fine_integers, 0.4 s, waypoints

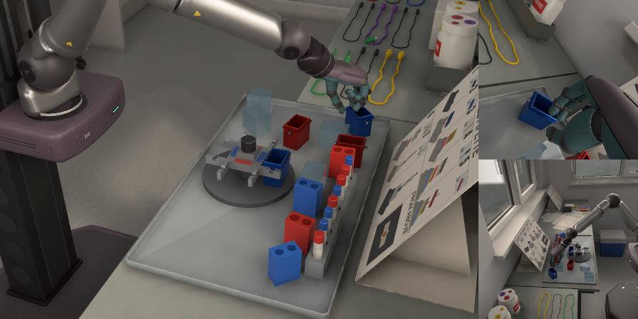R 675 209 88, 14 11 -98, 77 62 18, 14, tips 15 32 124, 24 61 125, 7 61 125, -10 41 66, -21 39 59. Base. Camera 882 -968 778, -30 76 -58, 93 36 -1
67496,20902,8763,13178,27546,2478,1385,1490,3227,12409,2389,6135,12548,669,6089,12509,-984,4050,6581,-2109,3917,5915,0,0,0

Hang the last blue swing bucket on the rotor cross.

68155,22874,8625,12235,27855,2870,1400,1489,3168,12415,2388,6140,12546,671,6093,12510,-986,4049,6581,-2123,3923,5901,2,8,0
